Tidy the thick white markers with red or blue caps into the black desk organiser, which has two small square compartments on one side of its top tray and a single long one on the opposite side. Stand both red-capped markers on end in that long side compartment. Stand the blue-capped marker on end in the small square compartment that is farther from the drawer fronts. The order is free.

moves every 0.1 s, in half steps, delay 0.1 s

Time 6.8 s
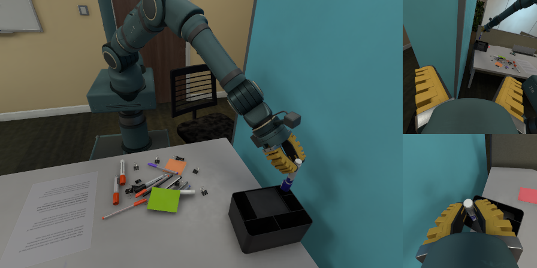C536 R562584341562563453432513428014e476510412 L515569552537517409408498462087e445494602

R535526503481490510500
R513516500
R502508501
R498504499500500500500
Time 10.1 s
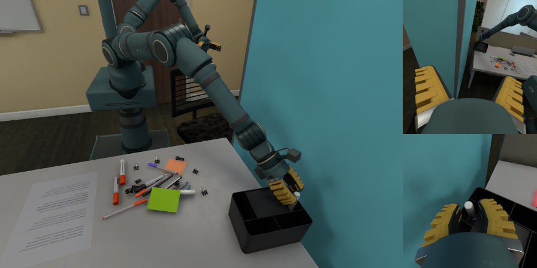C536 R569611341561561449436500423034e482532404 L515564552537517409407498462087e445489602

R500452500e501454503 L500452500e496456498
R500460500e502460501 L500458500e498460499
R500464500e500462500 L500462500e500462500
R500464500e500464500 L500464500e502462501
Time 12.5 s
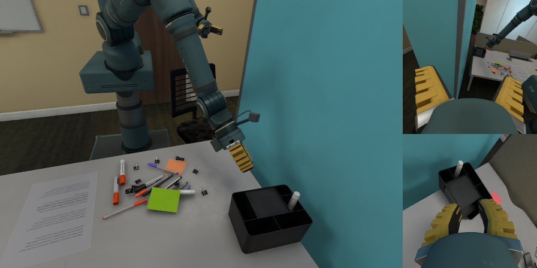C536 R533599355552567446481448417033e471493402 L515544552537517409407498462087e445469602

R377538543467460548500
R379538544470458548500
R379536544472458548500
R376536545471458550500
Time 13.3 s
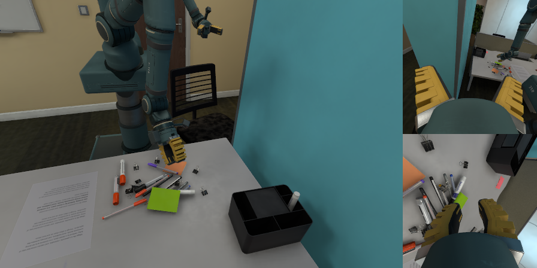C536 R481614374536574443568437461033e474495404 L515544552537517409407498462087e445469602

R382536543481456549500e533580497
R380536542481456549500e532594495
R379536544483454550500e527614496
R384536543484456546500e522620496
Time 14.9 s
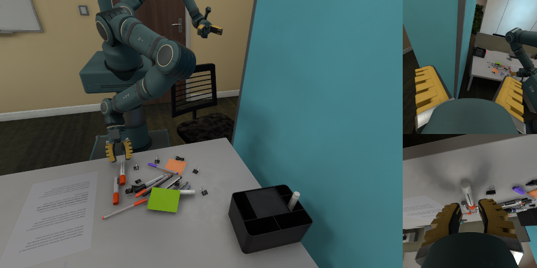C536 R428634394520579441595500532033e484544404 L515544552537517409407498462087e446469602

R496536512
R498522504
R500510500
hold
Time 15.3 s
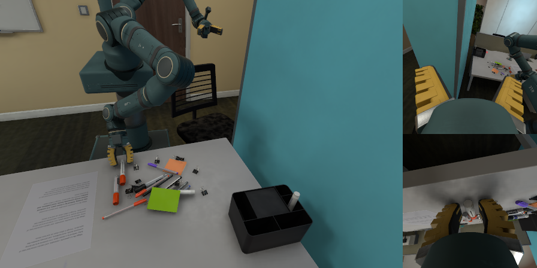C536 R428641396520578441595500532033e483551405 L515544552537517409407498462087e446469602

R500502500502500501490
R500502500502500501490
R500502500500500500490
hold
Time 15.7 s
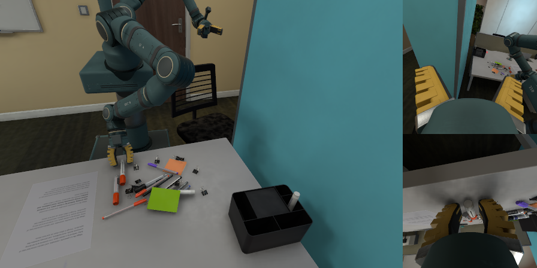C536 R428641396520579442595500532030e483551405 L515544552537517409407498462087e446469602

R503504499500500500482
hold
R501504498
hold
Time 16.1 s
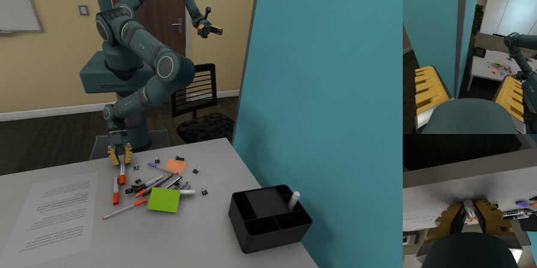C536 R428641396519579441595500532014e483551405 L515544553537517409407498462087e446469602

hold
R500504500500500500496
hold
hold
R501498498e497492494
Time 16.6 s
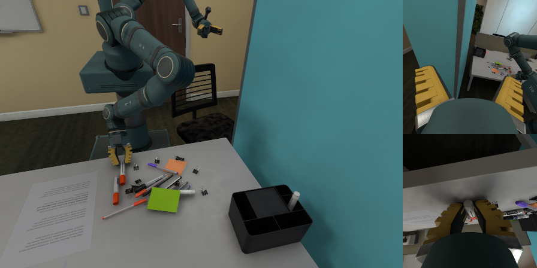C536 R428641396520579441595500532014e483551405 L515544552537517409407498462087e446469602

R501488498
R501468498501502498500
R506450497502504496500
R524440485502512488500
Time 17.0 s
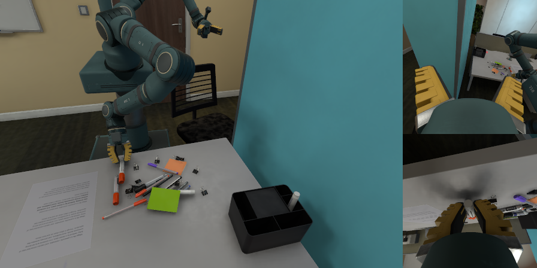C536 R428636396519579442595499531014e483548404 L515544552537517409407498462087e446469602

R546438473506524476500e496388482
R571444456511538463500e483362482
R591446444513550450500e471348487
R605446438516556445500e459352496
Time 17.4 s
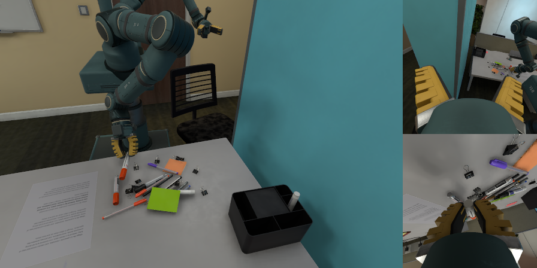C536 R440624388523577441597477509014e482526401 L515544552537517409407498462087e445469602

R608448438518556444500e452366501
R609448436519556442500
R607446435522556442500
R606446437522554442500
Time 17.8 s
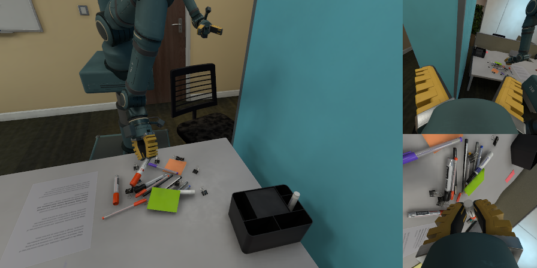C536 R463612375530574440573442465014e473497402 L515544552537517409407498462087e446468602

R609446436525554441500
R609448436527554442500
R609446436528554440500
R609446436528552440500
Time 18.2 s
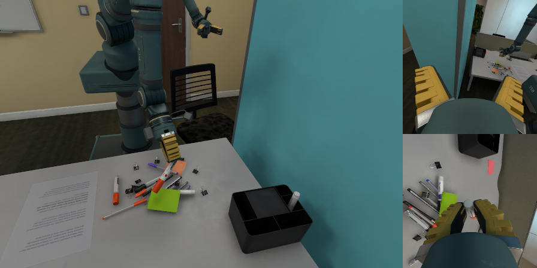C536 R487601361537571440523430432014e464484403 L515544552537517409407498462087e446469602

R607448435529550441500
R609456436532550440500e483508484
R605466438533548443500e491522479
R605480438535548444500e502540474
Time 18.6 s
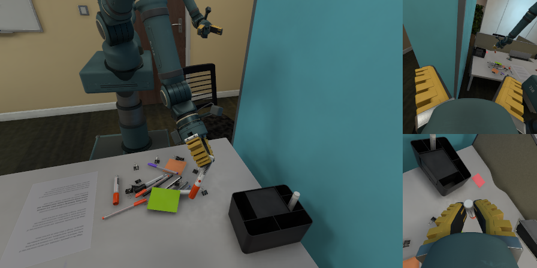C536 R511590347545566440466451420014e460482402 L515544552537517409407498462087e446469602

R602492441534544445500
R590504446531540451500
R571512456524532459500
R544512473516520474500
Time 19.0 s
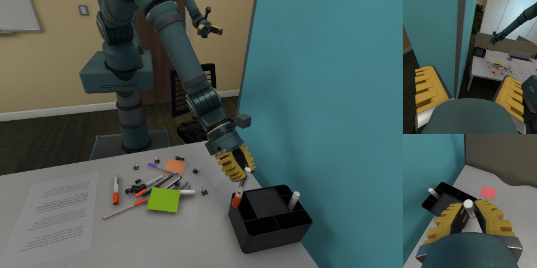C536 R531589335551563441430489429014e462492397 L515544552537517409407498462087e446469602

R523508487508510486500
hold
R500504500500500500500
hold
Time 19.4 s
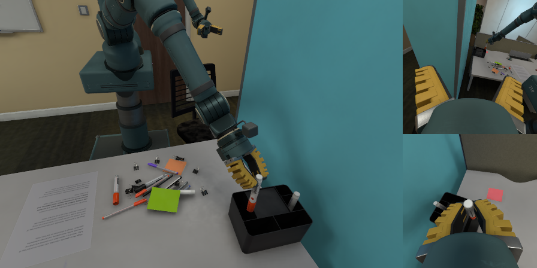C536 R536589332552561440425500434014e463498395 L515544552537517409407498462087e446469602

hold
hold
hold
R498510499
R498522499498500499500
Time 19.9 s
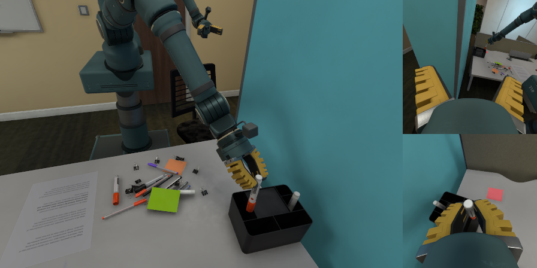C536 R536590332552561440425500434014e463498395 L515544552537517409407498462087e446469602

R498552499
R499578497497498501500
R500594500
R500590500
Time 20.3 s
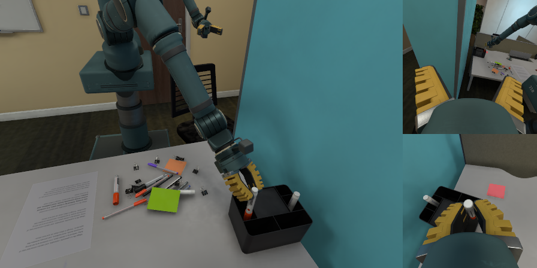C536 R536603332553560440426499433014e464507392 L515544552537517409407498462087e446469602

R499570502
R500540500
R500520500
R497510501500500500521
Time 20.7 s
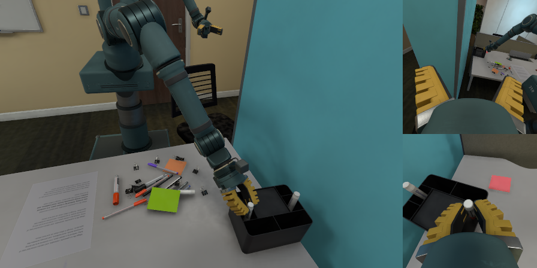C536 R536616332553560440426499433014e466520390 L515544552537517409407498462087e446469602

hold
R500500500
hold
hold
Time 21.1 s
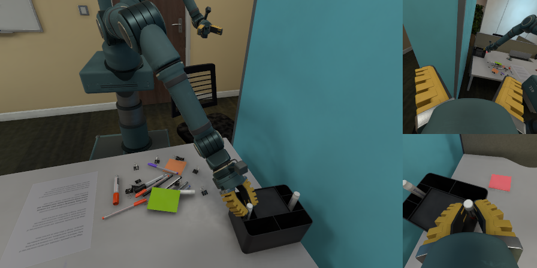C536 R535616332553560440426499433018e466521389 L515544552537517409407498462087e446469602

hold
hold
hold
hold
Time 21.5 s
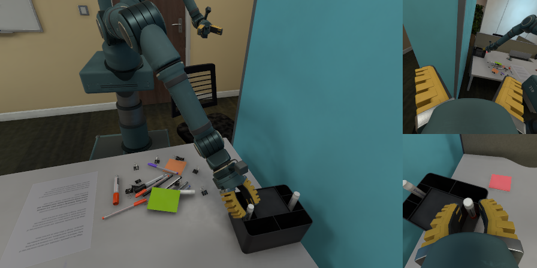C536 R535616332553560440426499433034e466521389 L515544552537517409407498462087e446469602

hold
hold
hold
R498492504500500500497
R493478510
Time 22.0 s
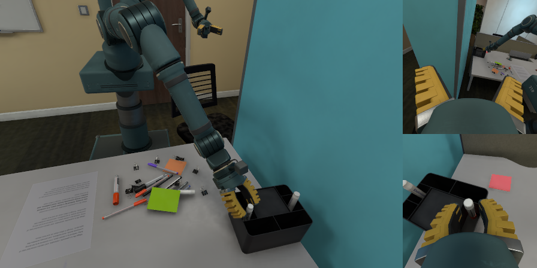C536 R535616332553560440426499433034e466521389 L515544552537517409407498462087e446469602

R479456518498498504500e480448499
R465442527494494508500e478426504
R445450532486482522500e484422512
R426468537476472537500e490424519
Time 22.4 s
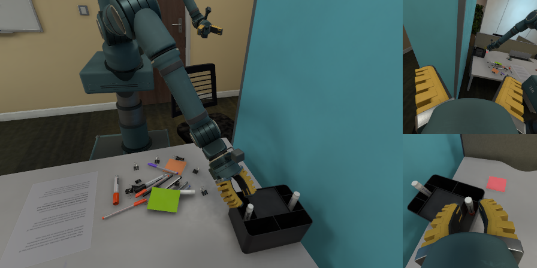C536 R531608336552560440427495432033e463510390 L515544552537517409407498462087e445469602

R403488541467460553500e493434521
R390500545462450563500
R380512547459444569500
R382520548461444568500
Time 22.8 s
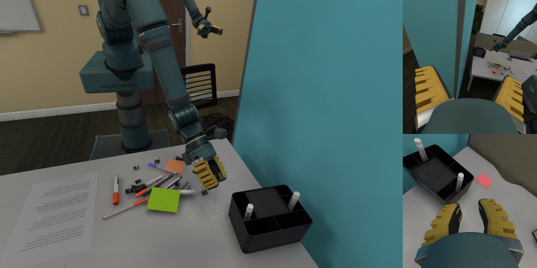C536 R511604345547564440457457421033e461495394 L515544552537517409407498462087e446468602

R382528546463442569500
R380534547465440570500e518504509
R382536548468440569500e520516506
R379538549469440570500
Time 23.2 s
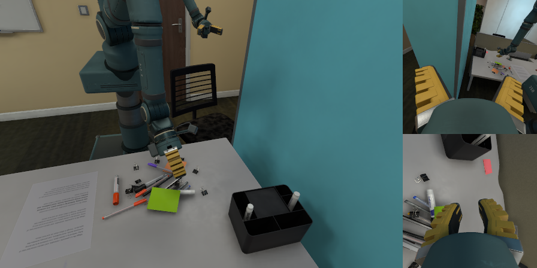C536 R486609355540569440520429432033e464492398 L515544552537517409407498462087e446469602

R379538549472438569500
R382536548473436567500
R382536548476436566500
R382536546478436567500e538586497
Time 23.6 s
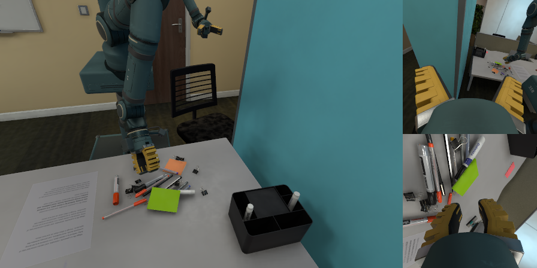C536 R460617365531574440577444471033e471501398 L515544552537517409407498462087e445469602

R388536544479438564500
R399534541483444557500
R421532533490456544500
R448526522493470530500
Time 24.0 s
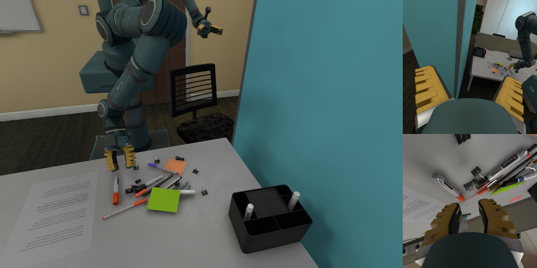C536 R436625375523578441597485518033e478522398 L515544552537517409407498462087e446469602

R475516509496484516500
R489508503
hold
hold
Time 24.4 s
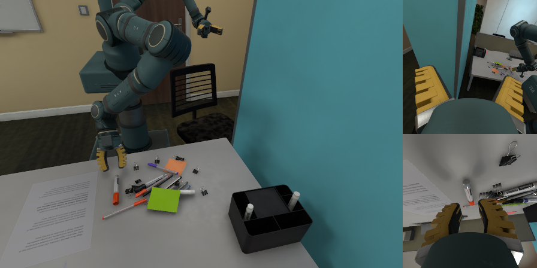C536 R429628377520579442595500533033e480532399 L515544552537517409407498462087e446468602

hold
R502510496
R501524494
R502544492e494530494
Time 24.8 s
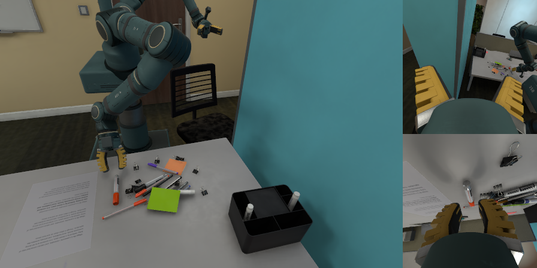C536 R429630377520579442595500532033e480533399 L515544552537517409407498462087e446468602

R503556490500502500500
R501550494
R499530497
R500512500
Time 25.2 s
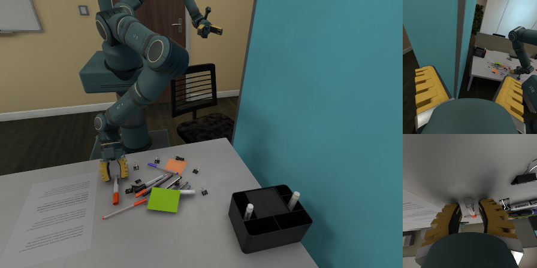C536 R429640375519579442595500531033e479541399 L515544552537517409407498462087e446468602

hold
R502502501500500500490
R502502501500500500490
R500502500500500500490
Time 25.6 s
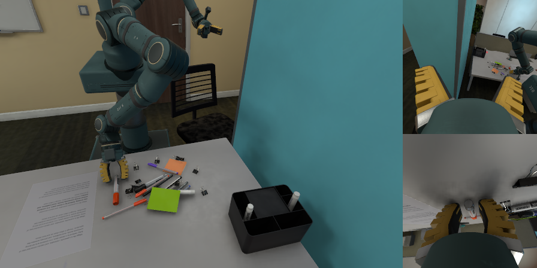C536 R429641375519579441595500531033e479542399 L515544552537517409407498462087e446468602

hold
R502504501500500500480
hold
hold
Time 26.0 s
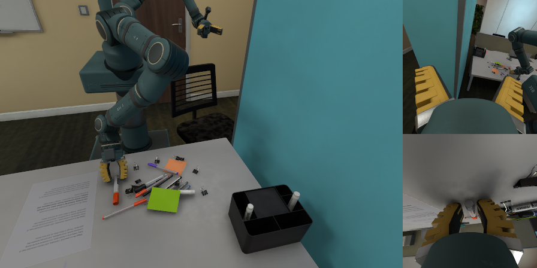C536 R429641375519579441595500531027e479542399 L515544552537517409407498462087e446468602

hold
hold
hold
hold
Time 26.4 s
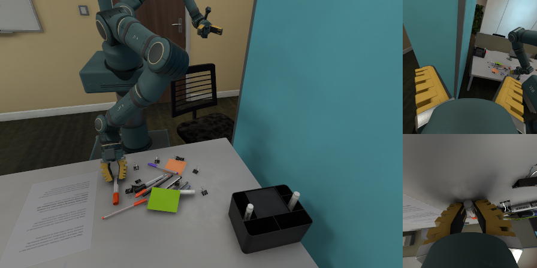C536 R429641376519579441595500531014e479542399 L515544552537517409407498462087e446468602

R500504500500500500496
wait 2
R500498500
R501488498
R504466497501500498500
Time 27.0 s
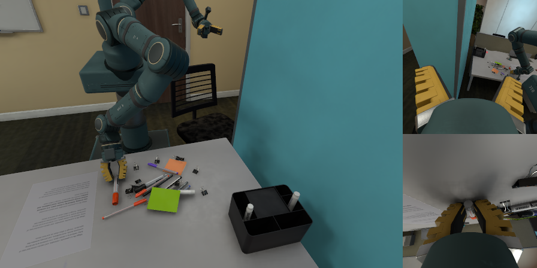C536 R429640376519579441595500531014e479542399 L515544552537517409407498462087e446468602

R508448498502504496500
R526436494503514486500e498416495 Le498500499
R548434487505526473500
R576436477511542458500
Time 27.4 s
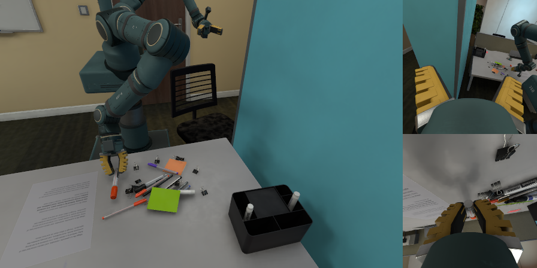C536 R433629374521578441597492524014e479531399 L515544552537517409408498462087e446468602

R597440470516554445500
R613440467520560438500
R616440465523562435500e454384510
R618440466525562436500e450400512
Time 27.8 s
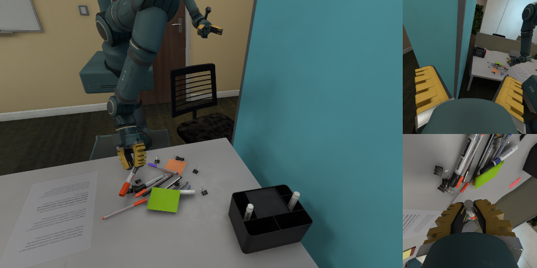C536 R454616368528575441587454482014e474504400 L515544552537517409407498462087e446469602

R618440466526560434500
R621440465529560434500
R619440464530560435500
R615442466532558436500
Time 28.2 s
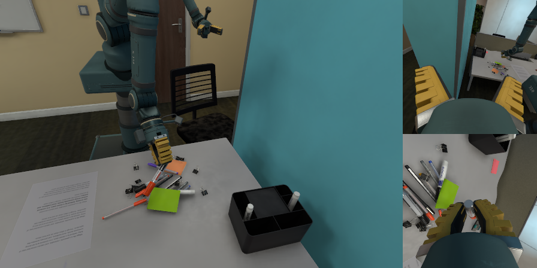C536 R480603361537572441539430440014e465486402 L515544552537517409407498462087e446469602

R618442466533558434500
R616448465535556435500
R615456466538554434500
R615472466541554436500e495522479
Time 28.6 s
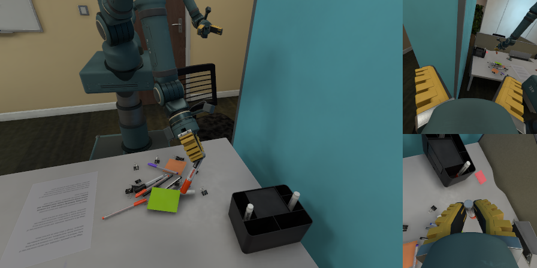C536 R505591353546567441476446420014e461480404 L515544552537517409407498462087e446469602

R610490468539550439500
R597502470535544446500
R575508479529532459500
R547508489517520473500
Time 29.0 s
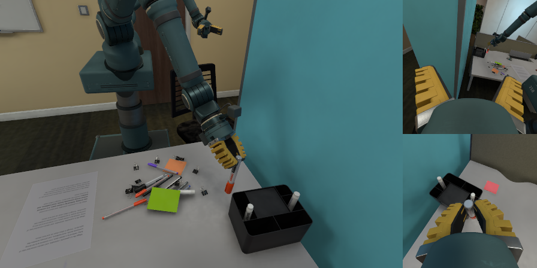C536 R528589347552563442434488426014e462487400 L515544552537517409407498462087e446468602

R523506494508510484500
R508504498
R501502498
R499502502500500500500
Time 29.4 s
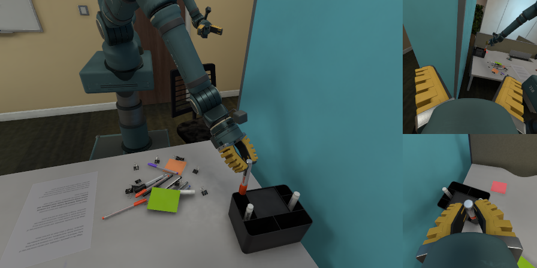C536 R533590345555561442428499431014e463492397 L515544552537517409407498462087e446468602

hold
R498502499
R498510499
R498522499499500502500
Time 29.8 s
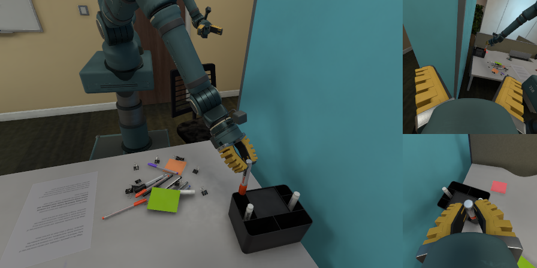C536 R533590345555561442428499431014e463492397 L515544552537517409407498462087e446469602

R500552500
R500580500497498501500
R498594499
R498590499e508580477
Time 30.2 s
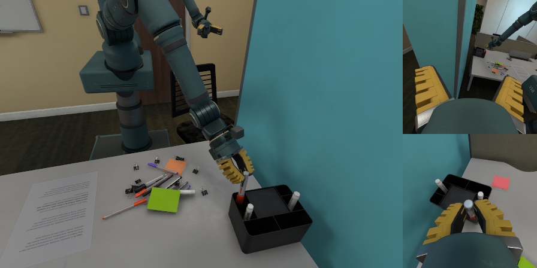C536 R533603345554561442428498430014e465500395 L515544552537517409407498462087e446469602

R500568500
R500542500
R500520500
R499510502500500500521
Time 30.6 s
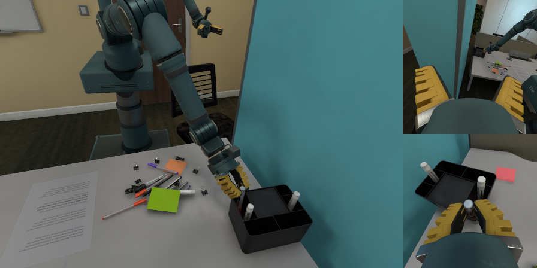C536 R533616345555560442428498430014e467513391 L515544552537517409407498462087e445469602

hold
hold
R500500500
hold
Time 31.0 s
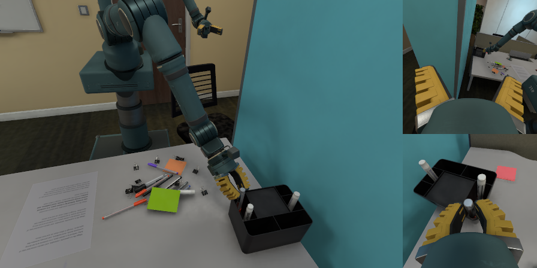C536 R533617345555560442428498430030e467514391 L515544552537517409407498462087e446469602

hold
hold
hold
hold
